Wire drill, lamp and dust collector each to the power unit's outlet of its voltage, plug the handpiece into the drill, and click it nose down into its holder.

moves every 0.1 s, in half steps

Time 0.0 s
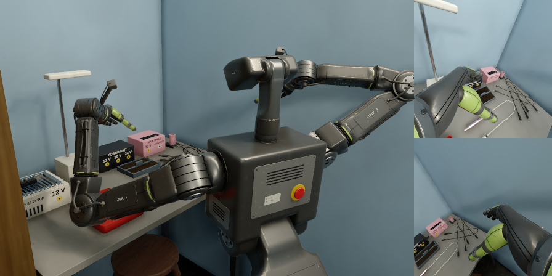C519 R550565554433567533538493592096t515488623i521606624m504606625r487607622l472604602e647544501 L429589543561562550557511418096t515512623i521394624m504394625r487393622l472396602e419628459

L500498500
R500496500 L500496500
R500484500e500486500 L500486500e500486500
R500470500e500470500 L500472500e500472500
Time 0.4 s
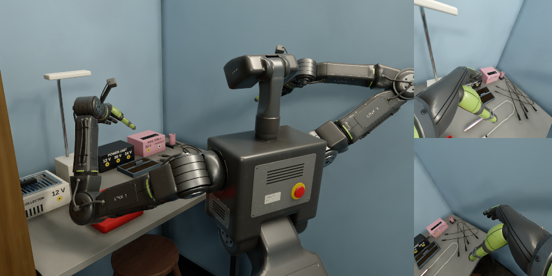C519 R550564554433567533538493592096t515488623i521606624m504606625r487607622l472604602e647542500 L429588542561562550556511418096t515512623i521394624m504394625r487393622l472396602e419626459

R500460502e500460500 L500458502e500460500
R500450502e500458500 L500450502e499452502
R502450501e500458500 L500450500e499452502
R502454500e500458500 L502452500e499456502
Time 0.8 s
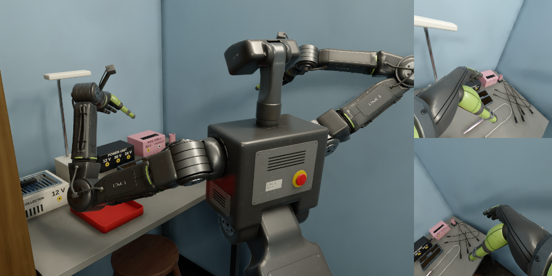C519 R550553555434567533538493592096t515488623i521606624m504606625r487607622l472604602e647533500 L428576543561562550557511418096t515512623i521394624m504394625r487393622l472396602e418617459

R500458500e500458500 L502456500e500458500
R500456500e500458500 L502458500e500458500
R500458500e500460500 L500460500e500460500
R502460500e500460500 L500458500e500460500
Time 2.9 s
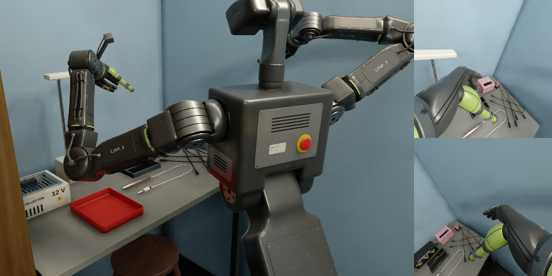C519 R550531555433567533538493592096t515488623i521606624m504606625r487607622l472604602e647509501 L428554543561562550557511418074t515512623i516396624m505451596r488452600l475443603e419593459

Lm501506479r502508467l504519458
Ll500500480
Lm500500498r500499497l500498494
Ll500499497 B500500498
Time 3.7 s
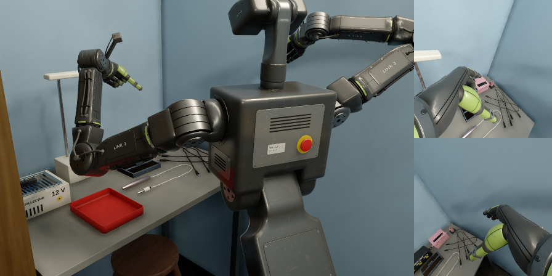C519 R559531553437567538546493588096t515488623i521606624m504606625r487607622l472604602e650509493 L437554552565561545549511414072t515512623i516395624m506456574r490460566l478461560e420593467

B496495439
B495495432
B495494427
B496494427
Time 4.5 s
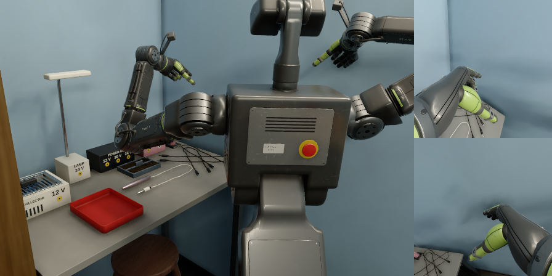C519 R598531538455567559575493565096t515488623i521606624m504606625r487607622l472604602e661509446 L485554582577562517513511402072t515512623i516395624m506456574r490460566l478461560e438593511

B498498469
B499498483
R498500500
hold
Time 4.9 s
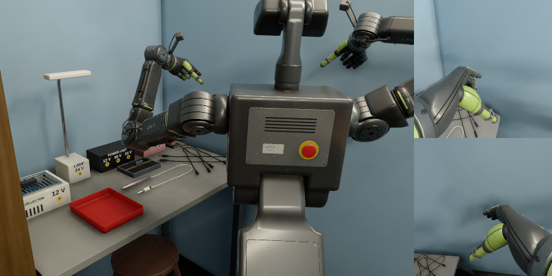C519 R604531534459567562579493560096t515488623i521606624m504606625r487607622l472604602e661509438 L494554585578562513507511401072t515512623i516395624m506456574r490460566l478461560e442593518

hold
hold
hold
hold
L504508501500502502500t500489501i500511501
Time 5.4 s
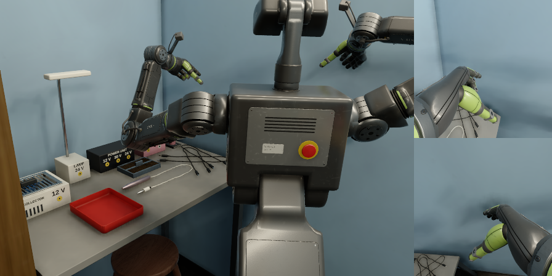C519 R604531534459567562579493561096t515488623i521606624m504606625r487607622l472604602e661509439 L493555585578562513507511401071t515512623i515395624m506456574r490460566l478461560e442593517

L507518504499506502500
L511534510499512504500t500487501i500513500
L514548515499516506500t500490497i499513489
L519566518498520511500t500488490i500514484
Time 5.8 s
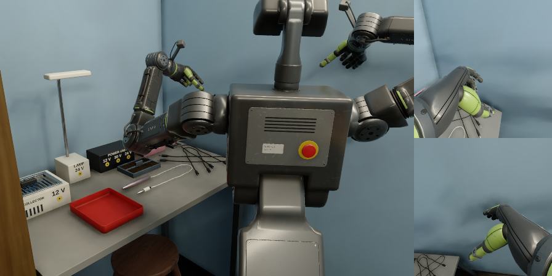C519 R604531534459567562579493561096t515488623i521606624m504606625r487607622l472604602e661509439 L496564588576565505497510401044t515495623i515416620m506456574r490460566l478461560e444596517

L524582521497526513500t501487483i501511485
L524590525499528513500i502510492
L525592527499528513500t501490491i501503497
L526594525499528515500t500497497i501504499
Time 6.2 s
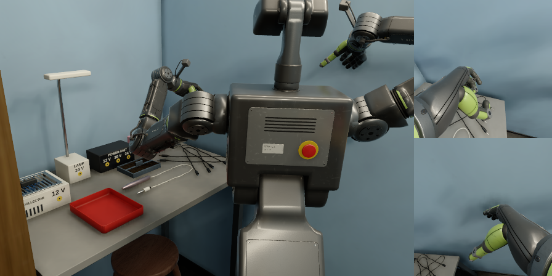C519 R604531534459567562579493560096t515488623i521606624m504606625r487607622l472604602e661509439 L501584593568572488475507403026t517482607i517426608m506456574r490460566l478461560e448600518

L526592525501528514500t500497499i500503500
L526594525503528514500t500498499i500503499
L528592524503528514500t501486496i502513495m500500498r500500498l501500498
L528594524503530514500t500497499i501504499m500500499r500500499l501500500
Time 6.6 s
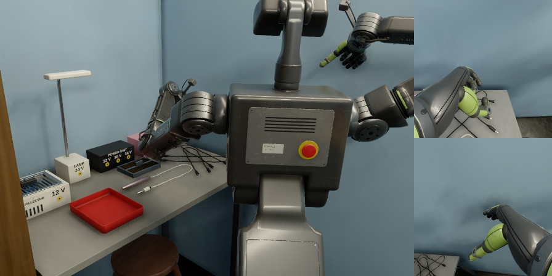C519 R604531534459567562579493560096t515488623i521606624m504606625r487607622l472604602e661509439 L506603597558578477457506410019t517477606i517431606m506456574r490460566l479461559e455602522

L526594525504530516500t501488497i502512496m500500498r500500498l500500498
L526594523506528515500t500505502i499493503m500500501r500500501l500500501
L525592521507528513500
L525590521507528513500i498491503
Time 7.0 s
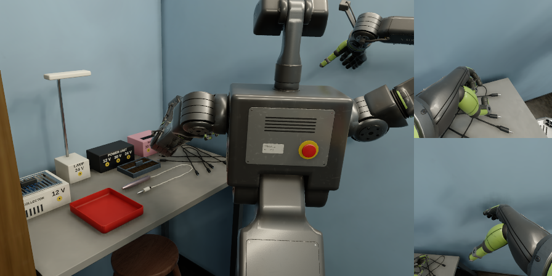C519 R604531535459567562579493560096t515488623i521606624m504606625r487607622l472604602e661509439 L511624603544584468437503422016t517475606i518432607m506456573r490460565l479461559e464601528

L525584521507526513500
L523572517507522511500
L515558513506518507500
L510540508503512505500
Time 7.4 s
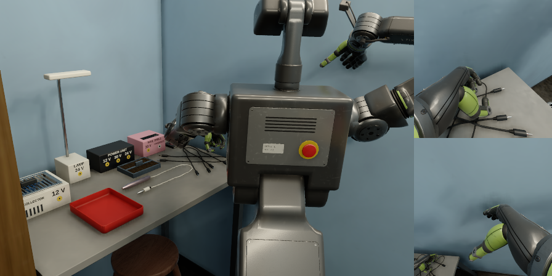C519 R604531535459567562579493560096t515488623i521606624m504606625r487607622l472604602e661509438 L516642607531588464424500435020t517477606i517429608m506456574r490460566l479461560e476596536

L507526504503508505500
L502510501
hold
hold
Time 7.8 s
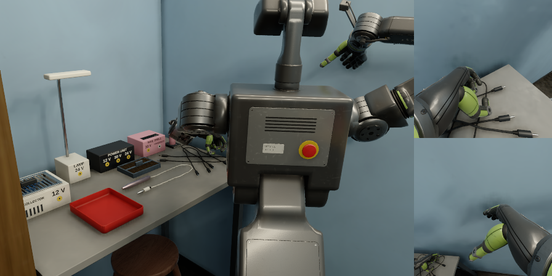C519 R604531534459567562579493561096t515488623i521606624m504606625r487607622l472604602e661509438 L516644608528589465422500437020t517477606i517429608m506456574r490460566l479461560e479594538

hold
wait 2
L497496497
hold
hold
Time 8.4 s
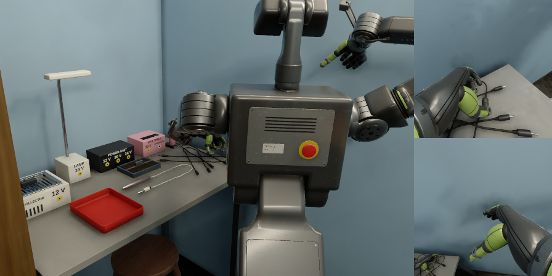C519 R604531535459567562579493561096t515488623i521606624m504606625r487607622l472604602e661509438 L516644608528589465422500437020t517477606i517429608m506456574r490460566l479461560e479594537

hold
L505500495
L510502489
L517506484500502500500
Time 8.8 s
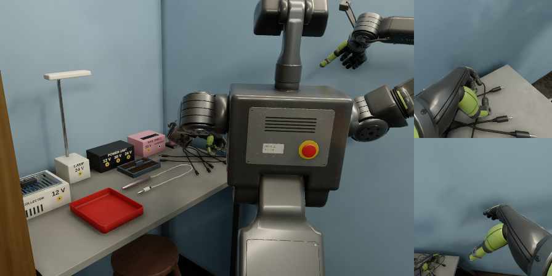C519 R604531535459567562579493561096t515488623i521606624m504606625r487607622l472604602e661509438 L517644607528589465422500437020t517477606i517429608m506456574r490460566l479461560e478596536

L522508478
L527514475500502498500
L527518475500502498500
L524518480
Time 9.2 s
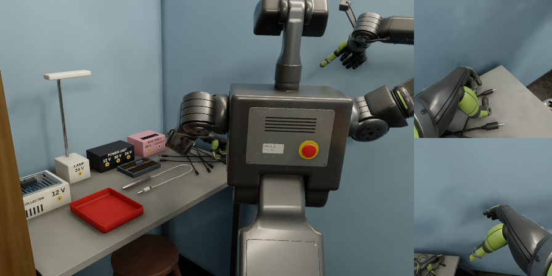C519 R604531534459567562579493561096t515488623i521606624m504606625r487607622l472604602e661509438 L523648602528589464421500439020t517477606i517429608m506456574r490460566l479461560e478602533

L515516486502502500500
L506512492
L501508496
L500504498
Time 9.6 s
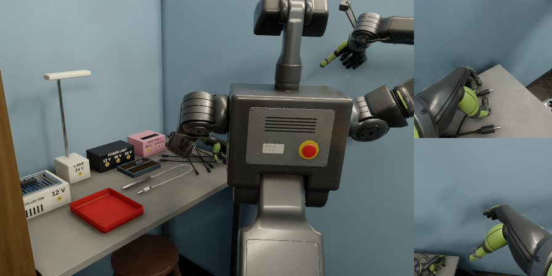C519 R604531535459567562579493561096t515488623i521606624m504606625r487607622l472604602e661509439 L525651600528589464421501439020t517477606i517429608m506456574r490460566l479461560e479604531

hold
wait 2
L500500498
L500504498498502500500
L500508498
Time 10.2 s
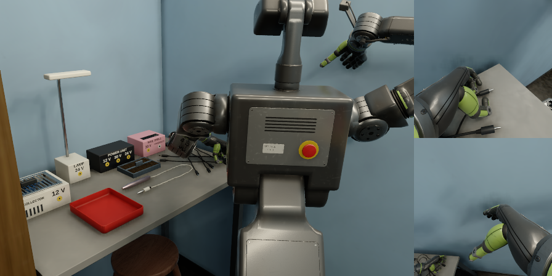C519 R604531534459567562579493561096t515488623i521606624m504606625r487607622l472604602e661509439 L525652600528589464420500439020t517477606i517429608m506456574r490460566l479461560e479604532

L500508498
L500508498
L500506498
L498508499
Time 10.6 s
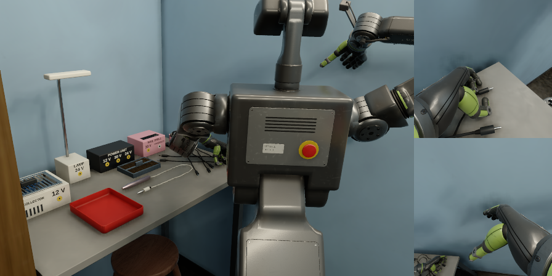C519 R604531535459567562579493560096t515488623i521606624m504606625r487607622l472604602e661509439 L525654600528589463420500440020t517477606i517429608m506456574r490460566l479461560e480603532

L498508499
L500508498
L500498498
hold
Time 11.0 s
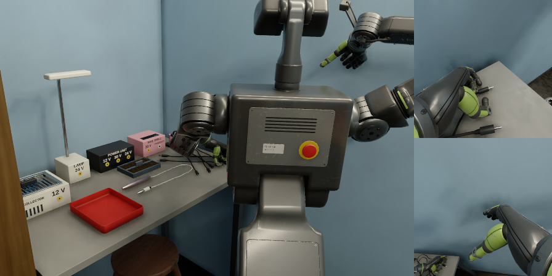C519 R604531534459567562579493561096t515488623i521606624m504606625r487607622l472604602e661509439 L525655600528589464420500440020t517478606i517429607m506456574r490460566l479461560e481603532

hold
hold
hold
hold
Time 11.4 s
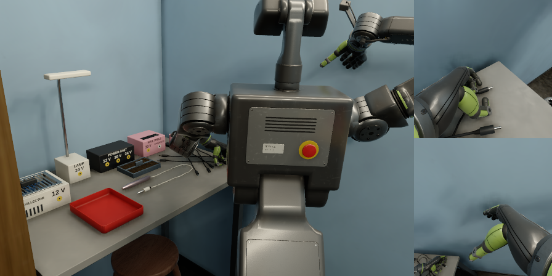C519 R604531535459567562579493561096t515488623i521606624m504606625r487607622l472604602e661509439 L525655600528589463420500440020t517478606i517429607m506456574r490460566l479461560e481603532

hold
L498500499t499499500
Lt500495500i501505500
L500502498
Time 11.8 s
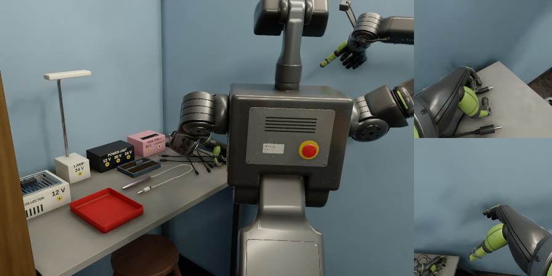C519 R604531535459567562579493561096t515488623i521606624m504606625r487607622l472604602e661509439 L525655600528589463420500440020t517477606i517429607m506456574r490460566l479461560e481603532

hold
Li500505500
Lt500498500
Lt500498500i500504500
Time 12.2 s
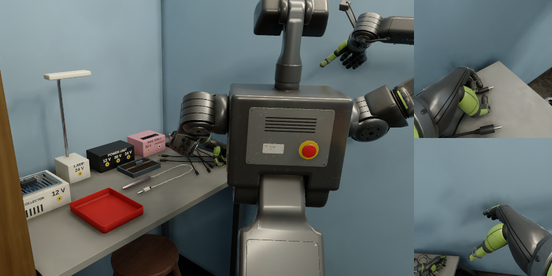C519 R604531534459567562579493561096t515488623i521606624m504606625r487607622l472604602e661509439 L525655600527589463420500440012t518473606i518436607m506456574r490460566l479461560e481603532

Lt500497500i501504500
Lt500496500i501504500
Li500504500
Lt499496500i500504500
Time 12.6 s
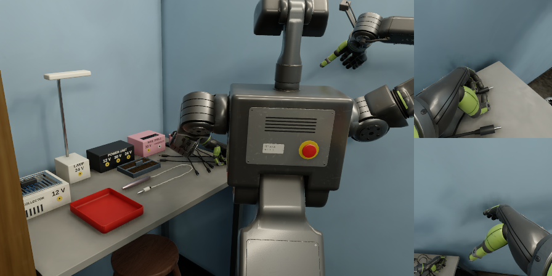C519 R604531534459567562579493561096t515488623i521606624m504606625r487607622l472604602e661509439 L525655600528589463420500440006t518469606i519440607m506456574r490460566l479461560e481603532

L500502498i500504500
Lt499497501i500504501
Lt499500500i500501500
L497504497t500494497i501506497m500500498r500500498l500500498
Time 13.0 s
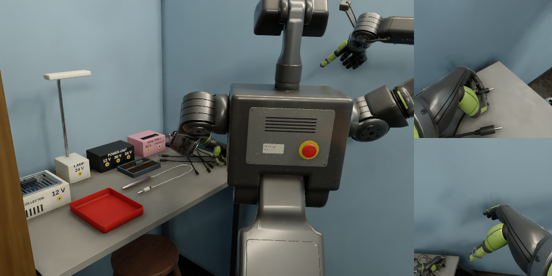C519 R604531534459567562579493561096t515488623i521606624m504606625r487607622l472604602e661509439 L525655601528589464420500440002t518467607i518443608m506456574r490460566l479461560e481603533

L497504497t501488493i502511493m500500497r500500497
Lt502486492i503513492m500500497l501500497
Lt501487493m500500497r500500497
Lt501486493i503514493m500500497r500500497l501499498
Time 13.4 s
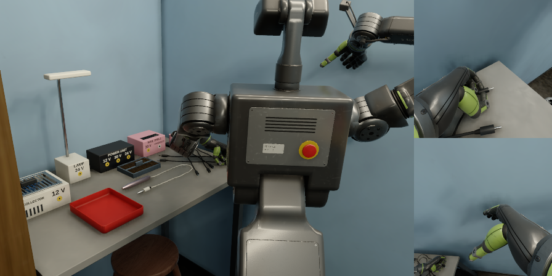C519 R604531534459567562579493561096t515488623i521606624m504606625r487607622l472604602e661509439 L525655600528589464420500440000t518465605i519444607m506456570r490460563l479461557e481603532

Lm500500497l500500498
Lm500500497r500500497l500500498
hold
L500498498t502480488i504518487m500500497r500499497l500499498
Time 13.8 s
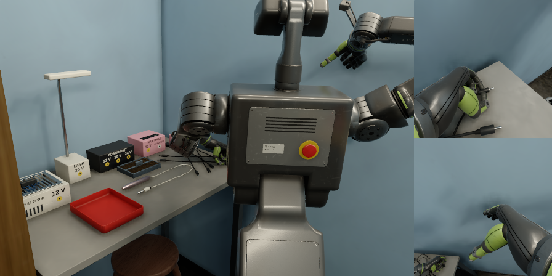C519 R604531534459567562579493561096t515488623i521606624m504606625r487607622l472604602e661509439 L525655601528589464420500440000t518465606i519445607m506456567r490460559l479460554e481603532

L500496498t503479487i505519486m500500497l500499498
L499488496500498502500l500499498
L499476496t502483490i503516490m500499498r499499498l500499498
L500468498t501487493i502512493m500499498l500499498
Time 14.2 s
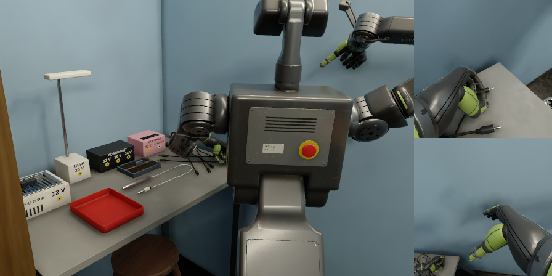C519 R604531535459567562579493561096t515488623i521606624m504606625r487607622l472604602e661509439 L525653600527589464421499439000t518465606i519444608m506456564r490459557l478459552e479604532

L500464498t501489495i502510494
L500466498i501511494m500499499r500498499
L500474500
L498482500
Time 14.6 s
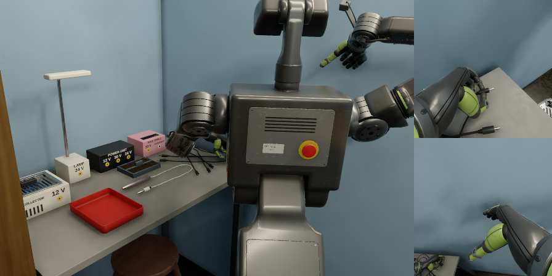C519 R604531535459567562579493561096t515488623i521606624m504606625r487607622l472604602e661509439 L525646600527589464421499439001t517465607i519445608m506455562r490457555l478458551e478603532

L498490499
hold
hold
L494494493500496500500
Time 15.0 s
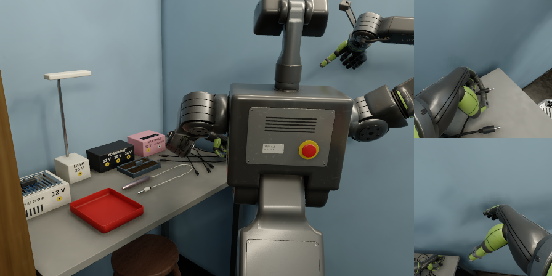C519 R604531535459567562579493561096t515488623i521606624m504606625r487607622l472604602e661509439 L525645600527589464421499439001t517465607i519445608m506454562r490457555l478458550e477603532

L487490487498492500500
L476484477499486502500
L466476469497480503500t502488494m500500501
L455470459495474503500t502487493i502512493
